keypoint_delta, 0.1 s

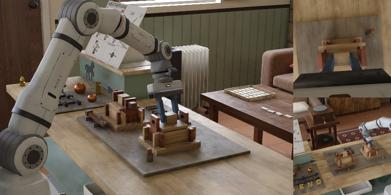R 77 534 1556, 16 94 -30, -89 0 -46, 40. Camera 646, 0 29 96, 100 0 0

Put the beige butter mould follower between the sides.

R500503500491500496509501505
